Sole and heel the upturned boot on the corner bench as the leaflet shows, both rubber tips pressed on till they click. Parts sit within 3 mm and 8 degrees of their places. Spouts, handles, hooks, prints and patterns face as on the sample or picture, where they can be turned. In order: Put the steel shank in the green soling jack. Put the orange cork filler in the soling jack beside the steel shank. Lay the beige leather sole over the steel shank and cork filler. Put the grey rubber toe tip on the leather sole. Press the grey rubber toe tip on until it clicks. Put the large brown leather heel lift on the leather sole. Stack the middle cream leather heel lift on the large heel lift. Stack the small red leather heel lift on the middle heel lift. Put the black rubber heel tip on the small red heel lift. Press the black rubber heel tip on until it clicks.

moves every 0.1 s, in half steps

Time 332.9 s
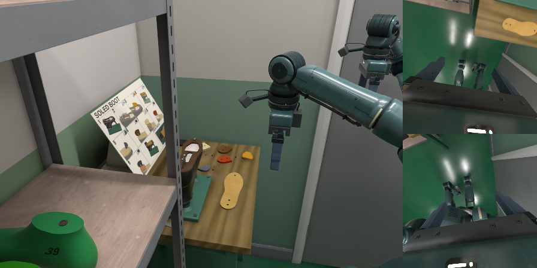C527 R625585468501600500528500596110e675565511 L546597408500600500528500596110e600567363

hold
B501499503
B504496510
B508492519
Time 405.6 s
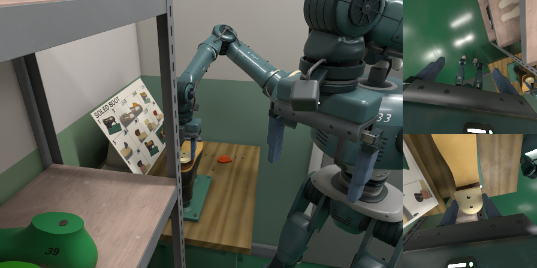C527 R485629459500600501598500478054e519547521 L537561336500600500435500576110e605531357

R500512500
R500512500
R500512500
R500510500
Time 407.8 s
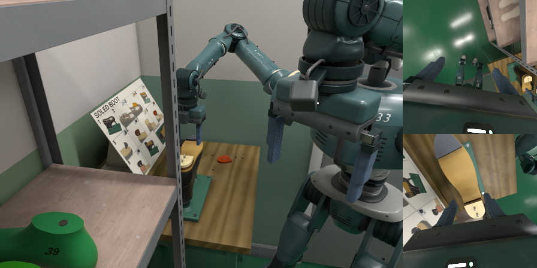C527 R490623476501600500592500461063e530547532 L537561336500600500435500576110e605531357

R537502616500538500500e605468545
R540512621501538498500
R543526621501540498500
R548546615503538500500
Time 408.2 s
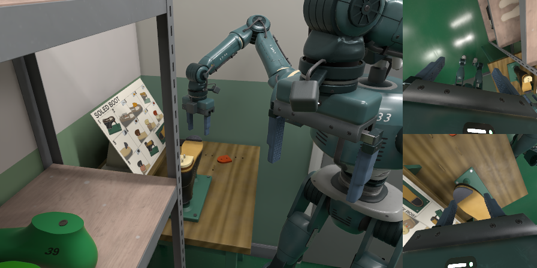C527 R499626501501600500577499437063e552541540 L537561336500600500435500576110e605531357

R550564603502536501500
R550580590500532500500
R550590580501530498500
R550596575501528498500
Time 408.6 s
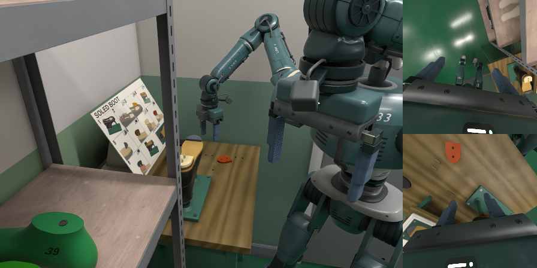C527 R510644519501600500561499420063e562540542 L537561336500600500435500576110e605531357

R551598573503526500500
R550600572502526501500
R551598570500526500500
R549594566501524498500e472536516
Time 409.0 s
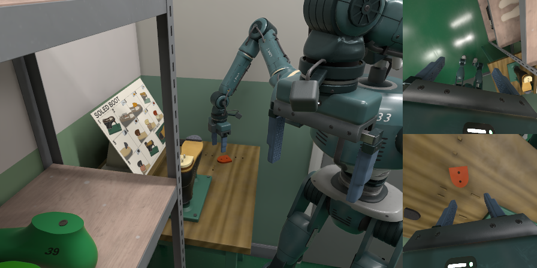C527 R521665534501600500544499410063e559544544 L537561336500600500435500576110e605531357

R543582558501522498500
R530560543502516501500
R518536528502510501500
R510514513
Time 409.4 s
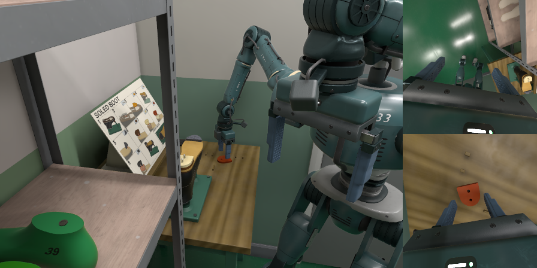C527 R527676542501600500535500406063e554551547 L537561336500600500435500576110e605531357

hold
R500500500
hold
hold
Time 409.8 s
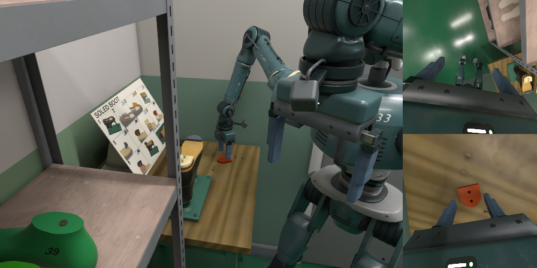C527 R527676543501600501535500406063e554551547 L537561336500600500435500576110e605531357

R500514500
R501528498
R501534498
R501528498
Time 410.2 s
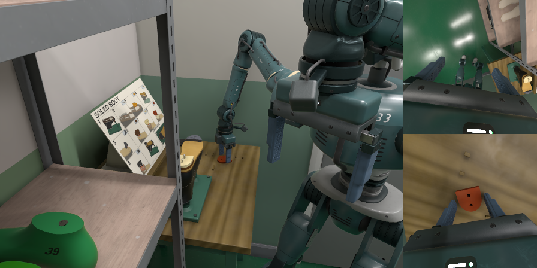C527 R527682542501600500535500406063e549554547 L537561336500600500435500576110e605531357

R500516500
hold
hold
R500500500500502500460
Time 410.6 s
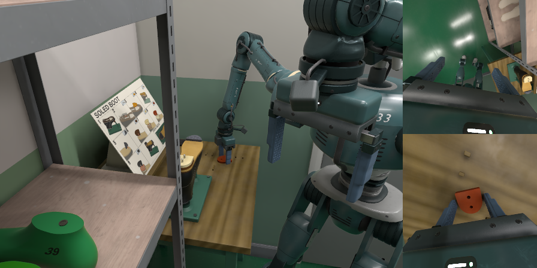C527 R527683542501600501535500406063e547556547 L537561336500600500435500576110e605531357

R500500500500502500460
R500502500500500500460
R500500500500500500490
R500500500500500500490
R500502500500500500490
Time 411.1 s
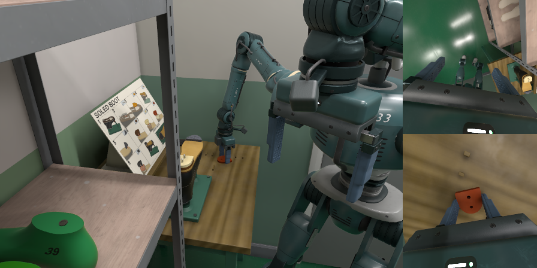C527 R527683542501600501534500406052e547556547 L537561336500600500435500576110e605531357

hold
hold
hold
R500486500e520490504
R497466497
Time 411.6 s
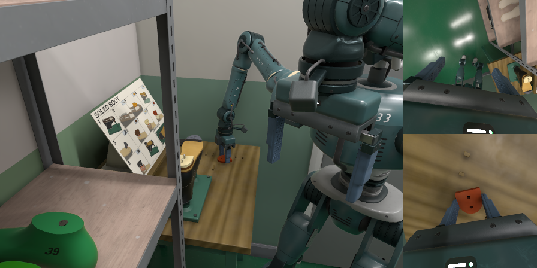C527 R527681542501600501534500406052e549555547 L537561336500600500435500576110e605531357

R489440488500498500500
R481418476500496500500
R472402464498494499500
R466394456498494499500
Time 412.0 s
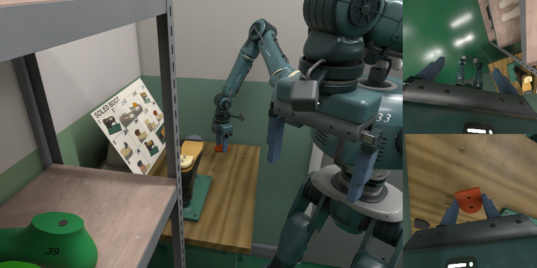C527 R522663537501600501537500407052e559545544 L537561336500600500435500576110e605531357

R463390454500494500500e553458479
R463390451500492500500
R462394445500490500500
R460400439498484499500e523484491
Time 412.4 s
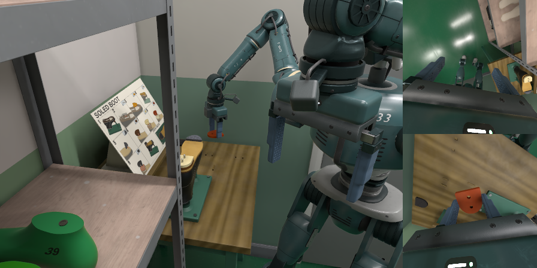C527 R514640526501600501543501410052e568537540 L537561336500600499435500576110e605531357

R457410426498474499500e510518516
R453424415497462500500e485532524
R452442401499450502500e450528516
R453460391500440500500
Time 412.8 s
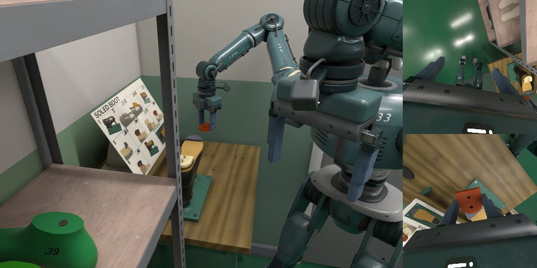C527 R505625507501600501568500427052e565540542 L537561336500600499435500576110e605531357

R453476384500438500500
R455484382498440499500
R455488382497448500500
R455490385497456500500
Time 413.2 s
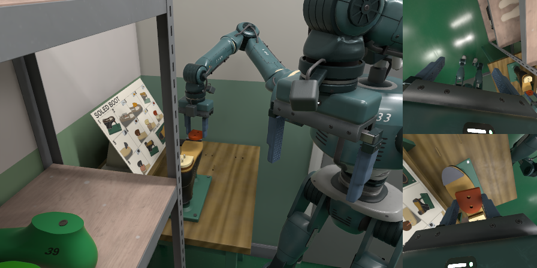C527 R495622482501600501592499461052e542547540 L537561336500600499435500576110e605531357

R460494397499470502500
R463496413499480502500e415534456
R467498424499486502500
R472504436499488502500
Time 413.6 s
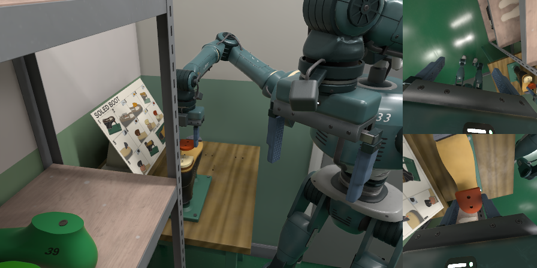C527 R487622465501600502597499475052e523554531 L537561336500600499435500576110e605531357

R479512449499492502500
R489518470497496500500
R496520489
R498512499
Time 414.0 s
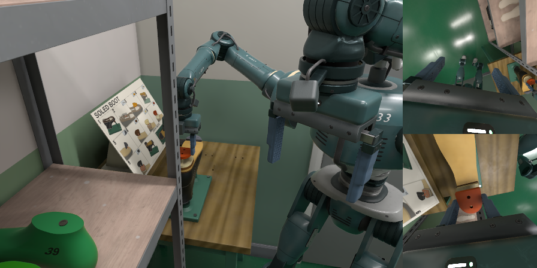C527 R485625459501600501598499478052e518553524 L537561336500600499435500576110e605531357

hold
R500500500
hold
R500502500
R500504500502500501500
R500508500
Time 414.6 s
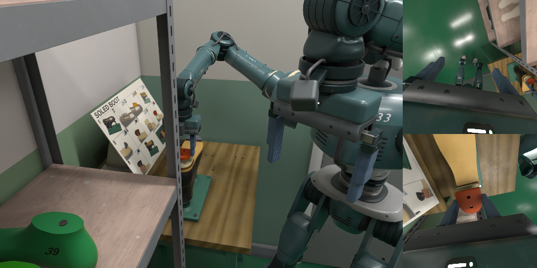C527 R485626459501600501598499478052e518553524 L537561336500600500435500576110e605531357

R500510500
R500510500
R500510500
R500510500
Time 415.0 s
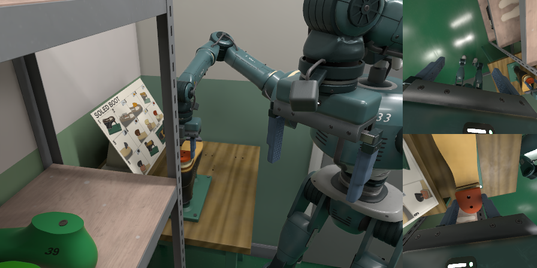C527 R485628459501600501598500478052e517553524 L537561336500600500435500576110e605531357

R500510500
R500510500
R500510500
R500508500
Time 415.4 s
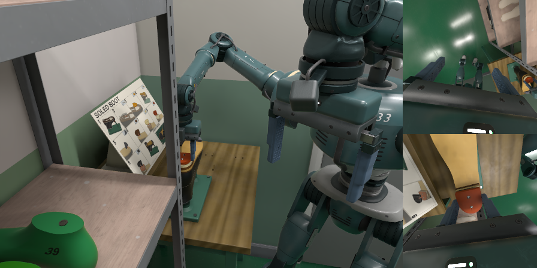C527 R485630459501600501598500478052e517553523 L537561336500600500435500576110e605531357

hold
hold
hold
R500502500500500500510
R500502500500500500509
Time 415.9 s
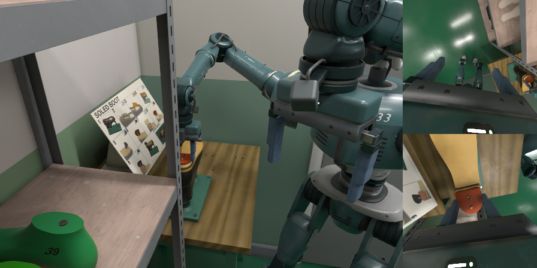C527 R485631459500600501598500478053e517554524 L537561336500600500435500576110e605531357

hold
hold
R500494500
R500480500
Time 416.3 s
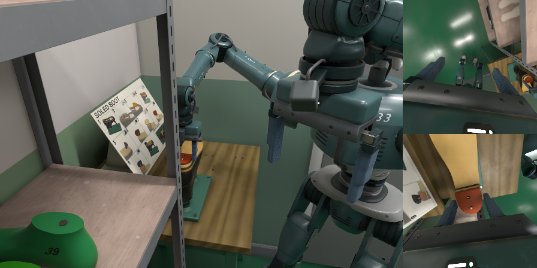C527 R485631459501600501598500478061e517554524 L537561336500600500435500576110e605531357

R499468504500498500500
R501462521500492500500
R498464543500486500500
R499474567500480500500e537530556
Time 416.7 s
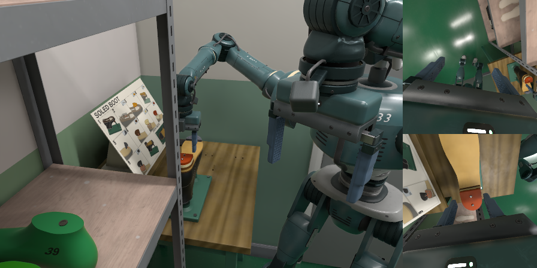C527 R485623464500600501599500483061e520555529 L537561336500600500435500576110e605531357

R499486582500476500500e555500550
R502496598500474500500e571474543
R504502612502478501500e582468542
R505512620502484501500e582474536
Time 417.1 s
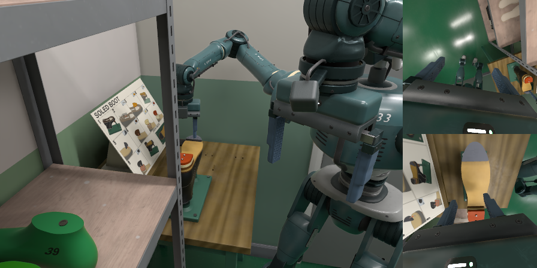C527 R486621484500600500600500500061e535553539 L537561336500600500435500576110e605531357

R505524623501492498500e575478528
R505534623
R507542620501504498500
R509544619502508501500
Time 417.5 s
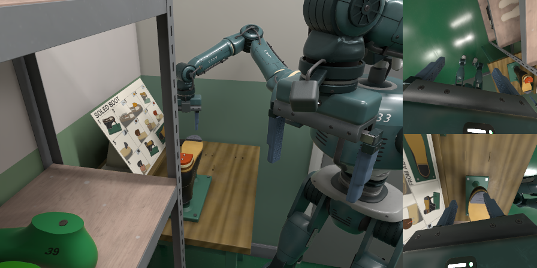C527 R487628509501600500600499503061e549550544 L537561336500600500435500576110e605531357

R509546619502510501500
R509546619503510500500
R507548617501510498500
R508546616500510500500
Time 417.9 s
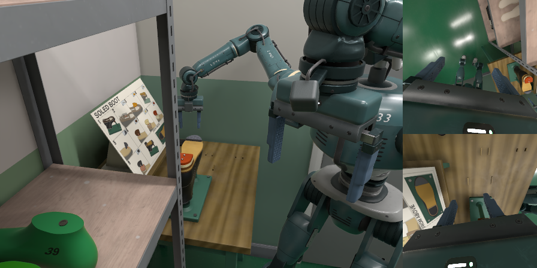C527 R489638534501600500600499496061e555551547 L537561336500600500435500576110e605531357

R508546616502510501500e504514508
R509546619502510501500
R507546617501510498500
R502552613500510500500
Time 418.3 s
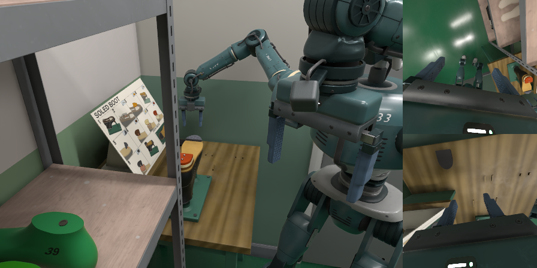C527 R491648559501600500599499489061e555556549 L537561336500600500435500576110e605531357

R495560607502510501500
R481570596502510501500
R464580579501508498500
R456582557501508498500
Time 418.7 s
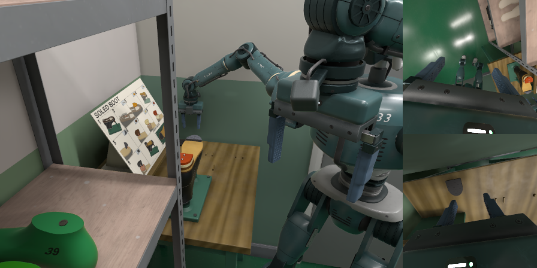C527 R488662580501600500598499482061e546570551 L537561336500600500435500576110e605531357

R454574534502508501500
R458558517
R464544506502504501500
R475526502
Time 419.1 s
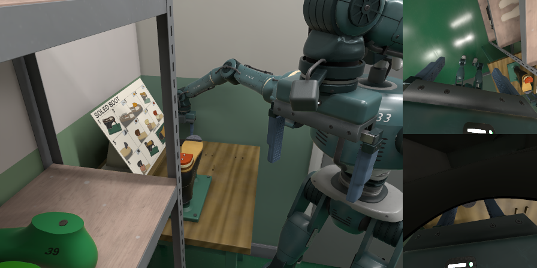C527 R479675585501600501598500478061e532583546 L537561336500600500435500576110e605531357

R487510503
hold
hold
R501504498
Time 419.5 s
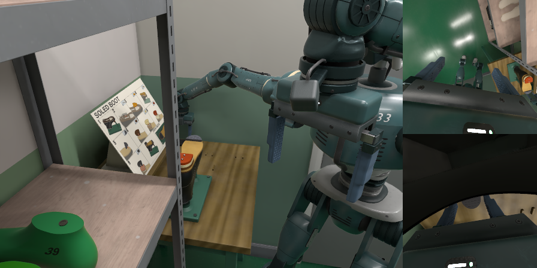C527 R478676586500600501597500477061e530585544 L537561336500600500435500576110e605531357

R501516498498500499500
R501530498
R501534498
R500528500
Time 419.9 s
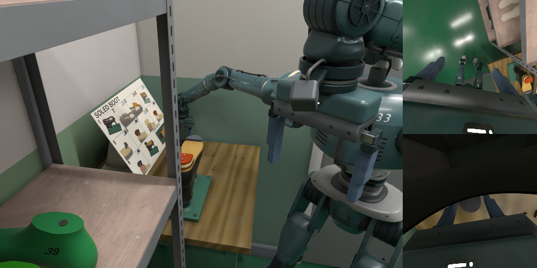C527 R478681585501600500597499477061e526588542 L537561336500600500435500576110e605531357

R499514502
hold
hold
R500500500500500500484
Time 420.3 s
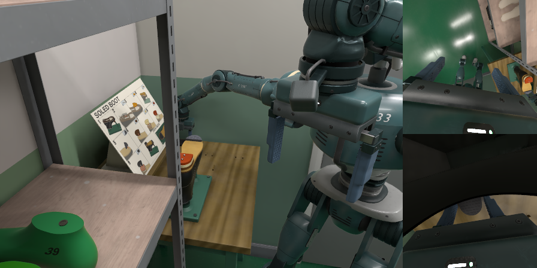C527 R478683586501600501597499477061e523590540 L537561336500600500435500576110e605531357

hold
hold
R500502500
hold
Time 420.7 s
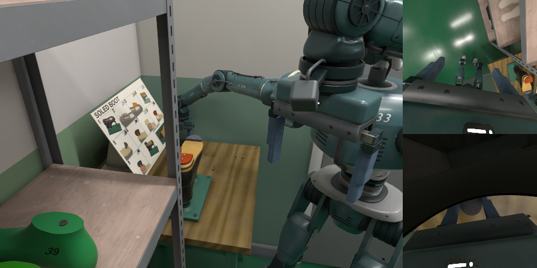C527 R478683586501600501597499477049e523590540 L537561336500600500435500576110e605531357

hold
R500502500500500500494
hold
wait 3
R501486498
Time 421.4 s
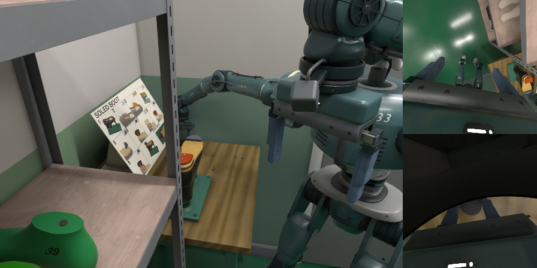C527 R478683586501600501597499478049e523590540 L537561336500600500435500576110e605531357

R507468498e531470525 Le500500500
R521450497500502500500e550450536
R536442491500504500500e566434539
R545436477499506502500e579424536
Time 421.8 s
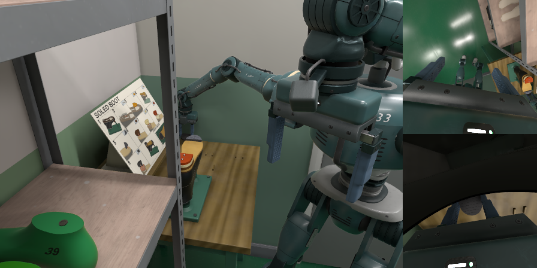C527 R483673584501600501597499475049e533580547 L537561336500600500435500576110e605531357

R551432464
R539426437
R525424409
R511426392498496499500
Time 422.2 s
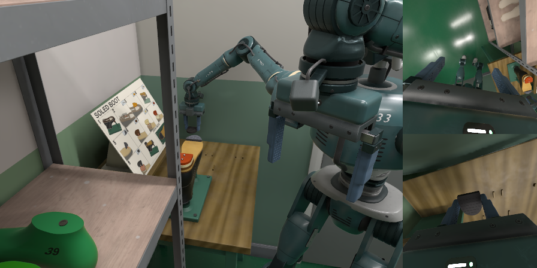C527 R491657569501600501597500475049e548561549 L537561336500600500435500576110e605531357

R502430388498494499500
R495434387498492499500
R493436386498492499500e517462486
R493436386498492499500e516472490
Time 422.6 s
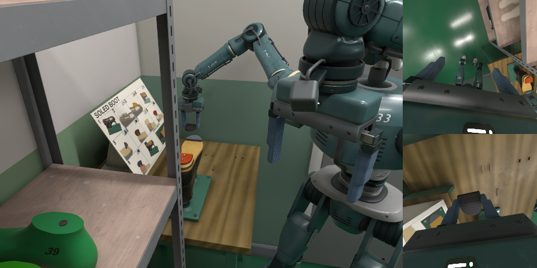C527 R489642546501600502598500480049e552549545 L537561336500600500435500576110e605531357

R493436386497494500500
R493436386498494499500
R493436386498492499500
R493440386
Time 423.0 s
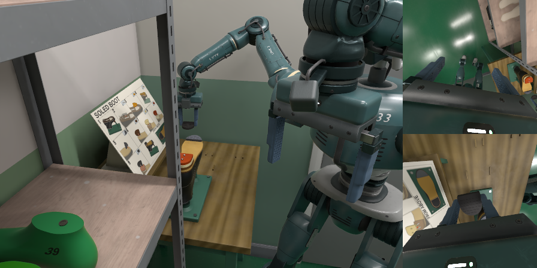C527 R487629521501600502599500486049e553543541 L537561336500600499435500576110e605531357

R493446383497496500500
R495456377
R496468372498500499500
R496482370498504499500
